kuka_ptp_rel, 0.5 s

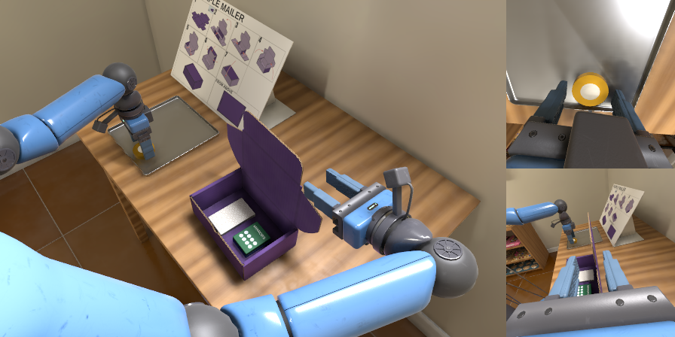R joints 22 19 77 76 -108 91, 534 -174 276, 7 96 -26, 100 -8 -1, 40. L joints 21 2 84 0 -86 -26, 418 349 30, 0 0 -100, -8 -100 0, 74. Torso joints 768. Base. Camera 203 -388 774, 41 49 -77, 76 -64 0

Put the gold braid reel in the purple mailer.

L: PTP_REL {A1 -0.08, A2 0.46, A3 -2.45, A4 0.00, A5 1.78, A6 0.07}
L: GRIP(67.1)
